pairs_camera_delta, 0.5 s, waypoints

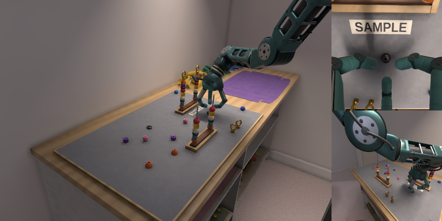R 204 -17 1091, -2 90 45, 91 -16 37, 34, tips 0 -25 136, 22 13 136, -22 13 136. Base. Camera 510, 2 -90 -44

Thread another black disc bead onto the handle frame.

position x=-2 y=+34 z=+17 grip=+1 thumb thumb_x=+0 thumb_y=+0 thumb_z=+0 index index_x=+0 index_y=+0 index_z=+0 middle middle_x=+0 middle_y=+0 middle_z=+0
